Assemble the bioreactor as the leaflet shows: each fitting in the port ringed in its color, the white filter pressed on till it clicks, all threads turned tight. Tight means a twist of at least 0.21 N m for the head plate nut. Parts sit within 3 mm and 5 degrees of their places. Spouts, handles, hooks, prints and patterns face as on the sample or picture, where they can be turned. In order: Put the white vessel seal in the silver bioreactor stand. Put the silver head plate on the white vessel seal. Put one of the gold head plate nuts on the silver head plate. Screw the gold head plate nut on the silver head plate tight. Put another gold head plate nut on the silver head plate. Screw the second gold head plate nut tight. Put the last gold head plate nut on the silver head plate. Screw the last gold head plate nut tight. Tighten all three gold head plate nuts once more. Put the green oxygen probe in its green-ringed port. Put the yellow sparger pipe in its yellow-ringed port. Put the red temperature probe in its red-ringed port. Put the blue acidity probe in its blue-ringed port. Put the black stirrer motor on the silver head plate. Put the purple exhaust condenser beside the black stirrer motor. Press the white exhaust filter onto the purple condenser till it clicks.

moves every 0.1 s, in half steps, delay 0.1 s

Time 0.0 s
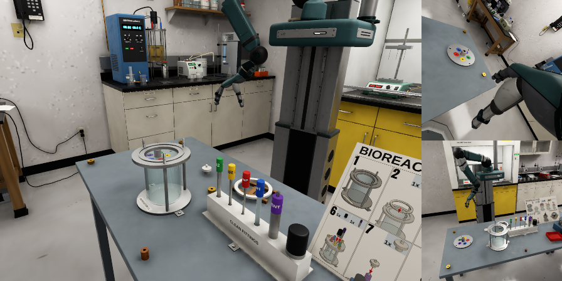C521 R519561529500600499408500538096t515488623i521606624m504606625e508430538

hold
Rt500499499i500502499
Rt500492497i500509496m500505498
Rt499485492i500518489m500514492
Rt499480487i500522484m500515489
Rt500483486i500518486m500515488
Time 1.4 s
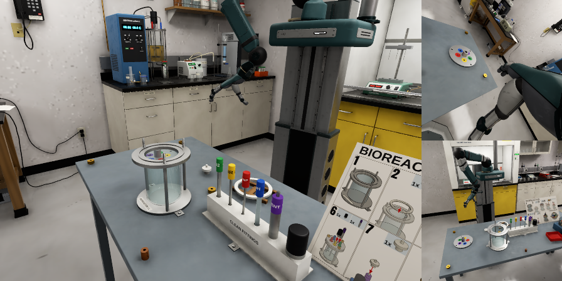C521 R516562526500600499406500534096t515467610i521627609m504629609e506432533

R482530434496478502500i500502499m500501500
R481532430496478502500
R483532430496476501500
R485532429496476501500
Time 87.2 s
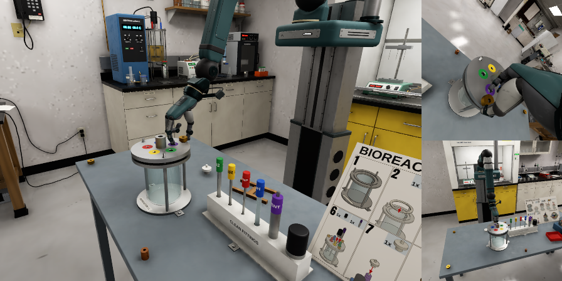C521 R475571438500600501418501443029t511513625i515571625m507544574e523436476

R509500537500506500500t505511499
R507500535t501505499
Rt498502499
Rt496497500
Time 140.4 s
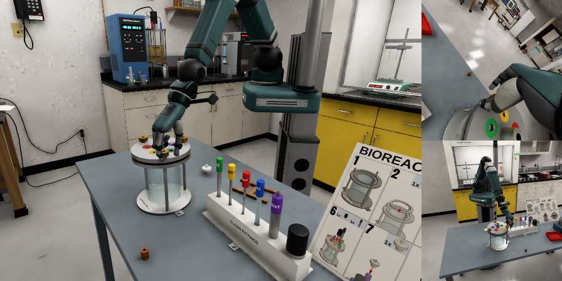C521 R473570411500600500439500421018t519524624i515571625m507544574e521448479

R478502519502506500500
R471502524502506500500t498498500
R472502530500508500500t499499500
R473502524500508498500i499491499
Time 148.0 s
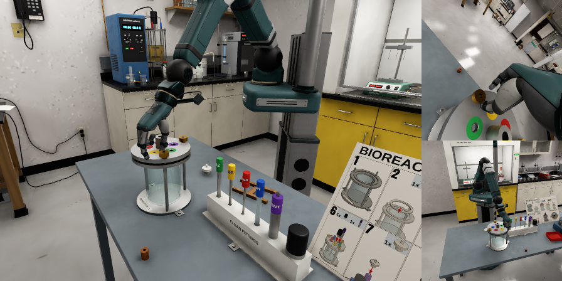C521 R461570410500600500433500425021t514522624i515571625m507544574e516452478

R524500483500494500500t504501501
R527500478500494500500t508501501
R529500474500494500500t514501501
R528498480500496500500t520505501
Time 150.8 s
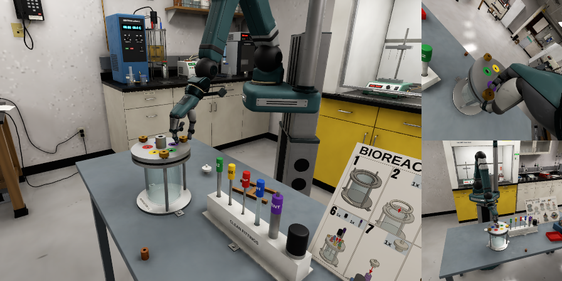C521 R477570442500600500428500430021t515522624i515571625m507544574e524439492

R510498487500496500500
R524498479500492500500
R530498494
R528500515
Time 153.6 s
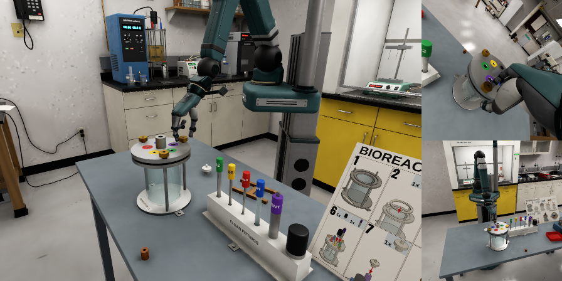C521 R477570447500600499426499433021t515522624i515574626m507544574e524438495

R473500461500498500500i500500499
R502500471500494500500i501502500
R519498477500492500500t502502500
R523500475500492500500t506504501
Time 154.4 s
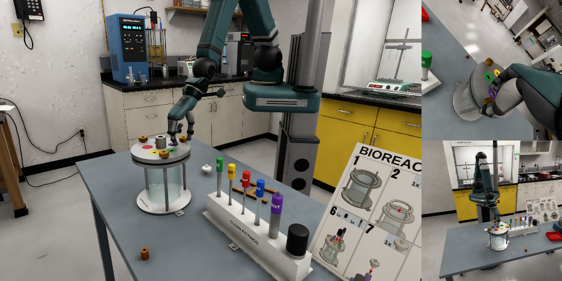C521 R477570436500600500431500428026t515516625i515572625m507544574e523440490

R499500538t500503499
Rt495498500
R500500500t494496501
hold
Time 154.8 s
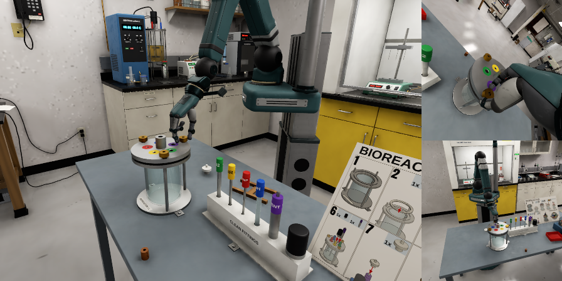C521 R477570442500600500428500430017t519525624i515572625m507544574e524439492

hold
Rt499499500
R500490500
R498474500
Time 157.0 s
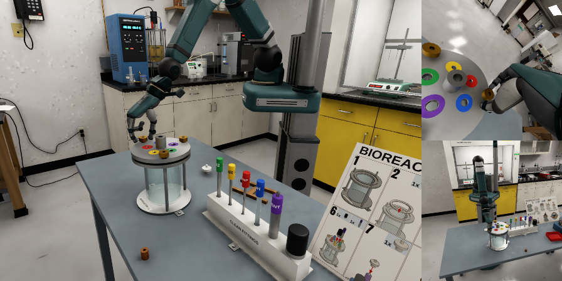C521 R444570441500600500418500443021t515522624i515572625m507544574e510448491

R515498478500494500500
R526498483500494500500
R533498502500496500500
R524500515500500500500
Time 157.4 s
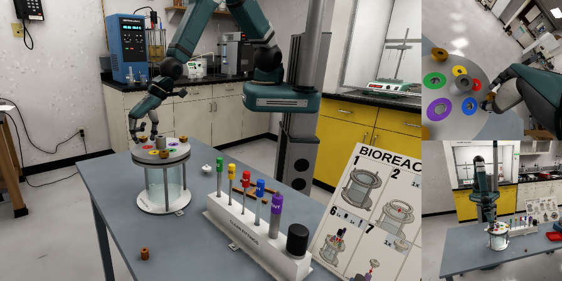C521 R447570438500600500420500440021t515522624i515572625m507544574e511447490

R503500522500504500500
R487500524500506500500
R481500527500506500500i499499500
R480500533500508500500i498496500
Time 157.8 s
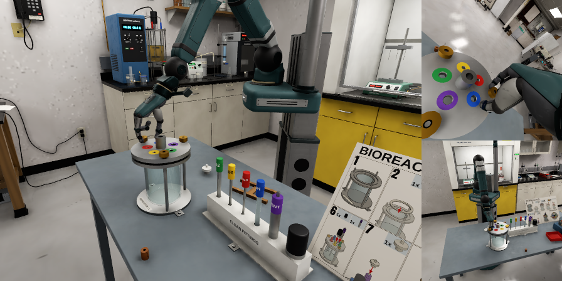C521 R449570441500600500419499441023t515522624i517575626m507544574e512446492

R480502537500508498500i498492499
R472502518i499489499
R452500484i500491499
R453500466i500498500
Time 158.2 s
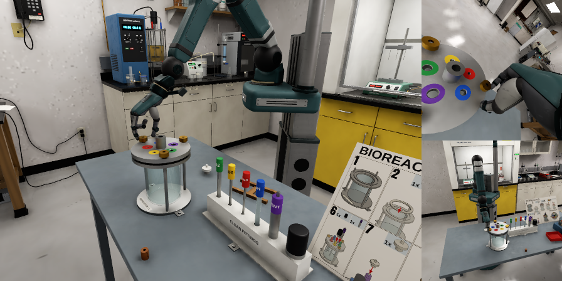C521 R443570445500600500416500445020t515522624i515571625m507544574e509448493

R484502468500496500500i500502500
R511500474500494500500
R519498473500494502500t503504500
R518498469498494502500t507506500
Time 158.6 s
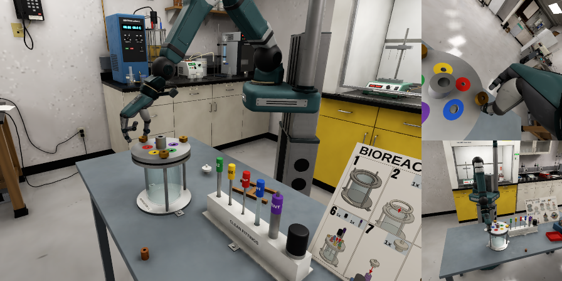C521 R441570439500600500418501443026t508516624i515571625m507544574e508450490

R518498467498494500500t511509500
R529498486t513513499
R547500518500498500500t508513498
R543500537500500500500t500503499
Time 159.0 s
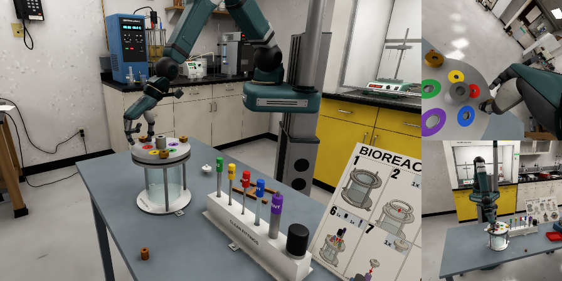C521 R445570435500600500420500440021t517521624i515571625m507544574e510449489

R515498536500504500500t497498500
R489500528500506500500t496496501
R479502527500508500500
R476500535500508498500
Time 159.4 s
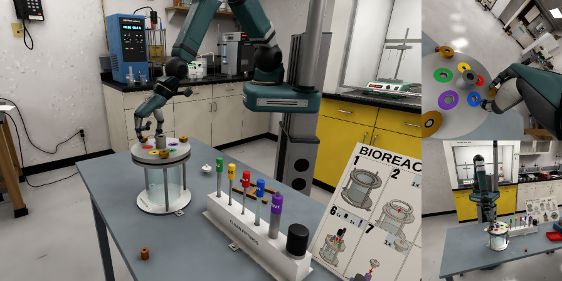C521 R450570440499600500419500441020t516523624i517573625m507544574e512446492

R475500541500508498500i498496500
R465502527500508498500i498490499
R450500486500504500500i500491499
R455500463500498500500i500498500
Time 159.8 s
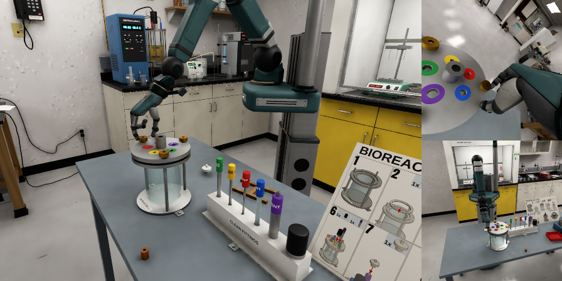C521 R444570446500600500416500445021t515522624i515573626m507544574e510447494

R486502468500496500500i500501500
R511498476500494500500
R519498473500494502500t504504500
R516500470500494502500t507506500
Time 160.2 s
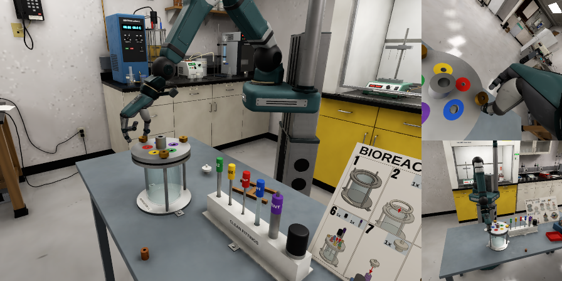C521 R441570439500600500418501443026t508517624i515571625m507544574e508450490

R518500467500494500500t511509500
R517498488498498500500t517512500
R509498525498504500500t510515499
R505500542500506500500t502504499
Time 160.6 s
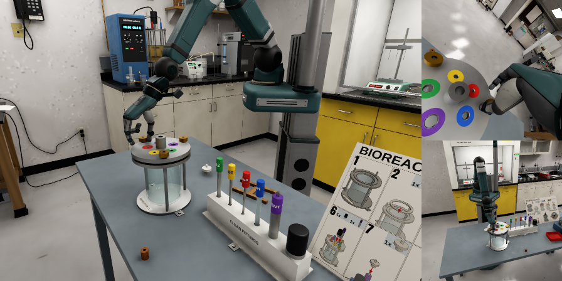C521 R444570435500600500420500440022t516521624i515571625m507544574e510449489

R502500528500504500500t497498500
Rt495496500
hold
hold
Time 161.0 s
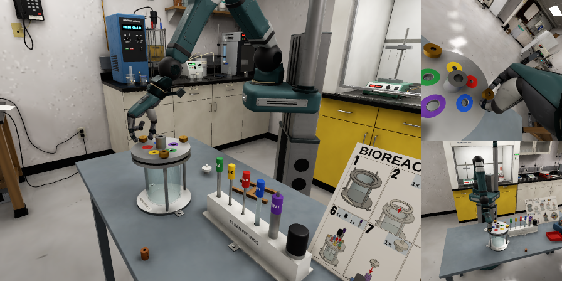C521 R445570440500600500418500442019t517523624i515571625m507544574e510448491

hold
R500500500502494504500
R502500498507486507500
R504500498511480511500
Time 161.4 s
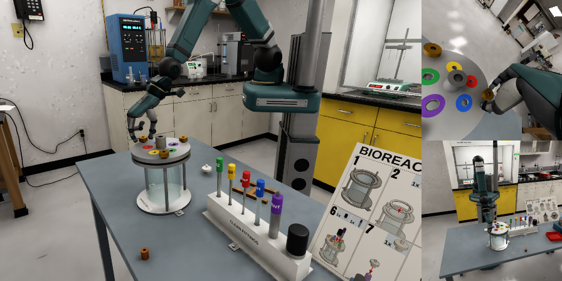C521 R445570440499600501419500441021t515522624i515571625m507544574e510448491

R504500498512476513500
R504500498512474515500
R504500498512474517500
R504500499512474517500
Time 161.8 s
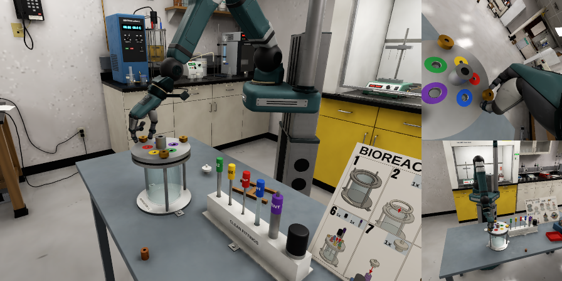C521 R445570440489599508431498428021t515522624i515571625m507544574e511448491

R504500499510476517500
R504500499508480515500
R502502500506484513500
R502502500
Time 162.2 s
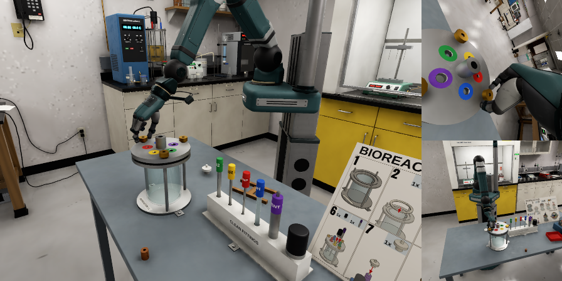C521 R445570440473595513447497416021t515522624i515571625m507544574e511447490

R500500500502498502500
hold
R500500500500500500500
Rt500504500i500496500
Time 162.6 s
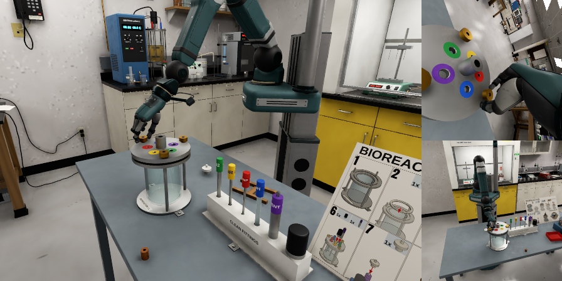C521 R445570440471595514449497414021t515522624i515571625m507544574e511447490

hold
Ri500495500
Rt500503500i500495500
Ri500495500
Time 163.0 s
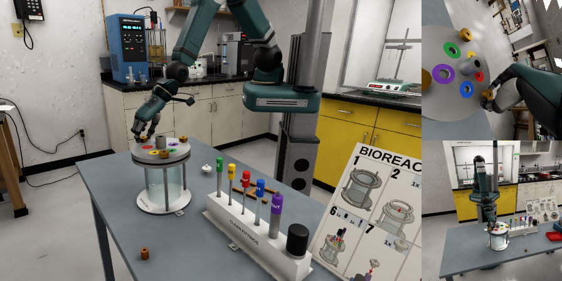C521 R445570440471595513449496414015t515525624i515567625m507544574e511447490

Rt500499500i500499500
Rt501511498i502488497m500500499
Rt502523493i504477491m500500497
Rt503532488i505469486
Rm500500497
Rt503532487i504470486m500500497
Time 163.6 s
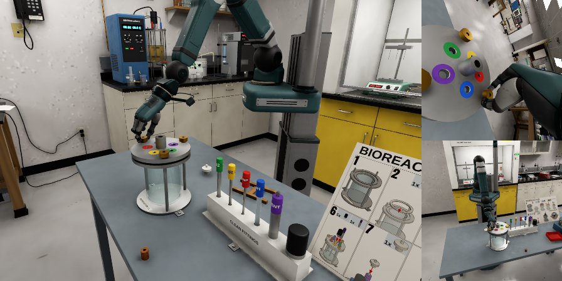C521 R445570440471595513449496414011t515527624i516563625m507544572e511447490

R498498500497506494500t503525491i502476490m500500497
R498498500493514491500t502517495i500483494m500500497
R496498502490520487500t502513497i499487496m500500497
R496498502488524483500m500500497
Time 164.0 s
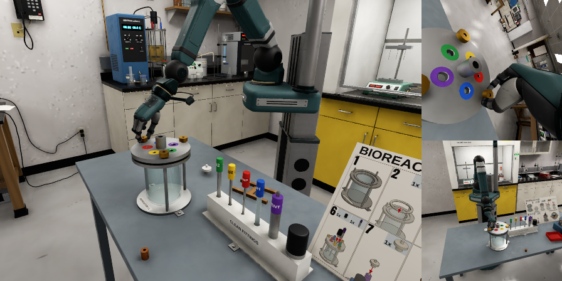C521 R445570440476596512443496418011t515528624i517563625m507544568e511447490

R495500505488526483500t503517495i502483494m500500497
R493500507486526486500t503520494i503480493m500500497
R493498507486526486500t503523492i503477491m500501498
R495498509484528486500t504526490i503475489m500501498
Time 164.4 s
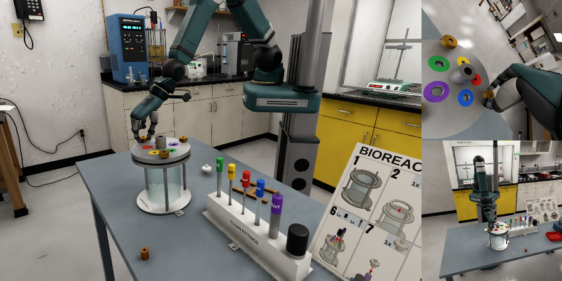C521 R445570440488599506430496429010t515528624i516563625m507544564e511448490

R493500511484528488500t505529489i504472488
R493498511484528488500t506530488i502472487
R495498507482528488500
R493500509483528490500t507529488i499473486
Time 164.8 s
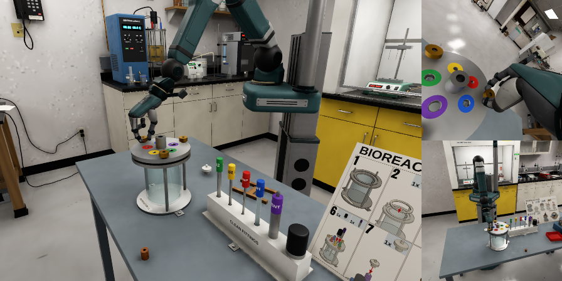C521 R445570440499600496417497445007t514531623i522560625m507545562e510448491

R490500513481528492500
R492500515481528492500t505528489
R494500517481528492500
R492500519481526492500
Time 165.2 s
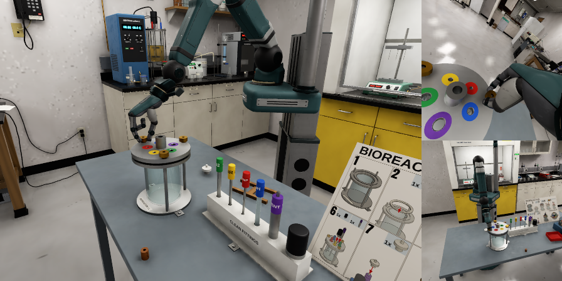C521 R446570439504598481407496464007t511531623i517560624m507545562e510448492

R492500519483524494500
R492500519485518496500
R492500519492512499500
R492500519496506501500
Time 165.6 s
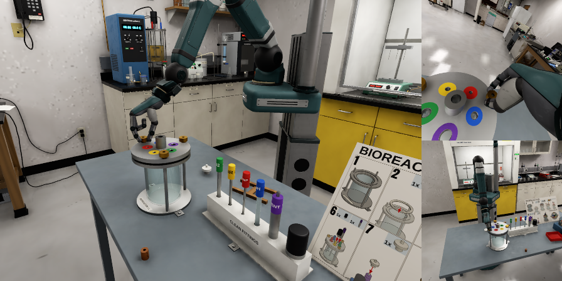C521 R446570439504595470403497477006t510531623i517560624m507545562e509448492

hold
Rt500524489i503478488
hold
hold
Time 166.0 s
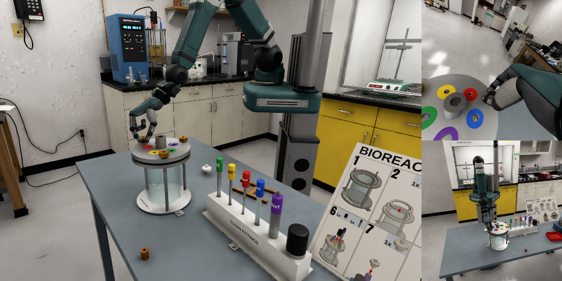C521 R445571438503595468402496479000t520535623i519556623m507545562e509448492

R499498506500500500500 B500500500
hold
Rt499525489i502476488
hold
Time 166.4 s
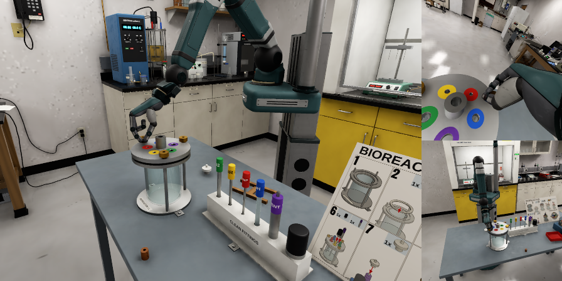C521 R445571438503595468402496479000t522541620i519553622m507545562e509449491

Rt497512495i503478489
Rt497512494i504477488
Rt497513493
R506500513t497510494i504481490m500500501
Rt495496500i500495497m500498503
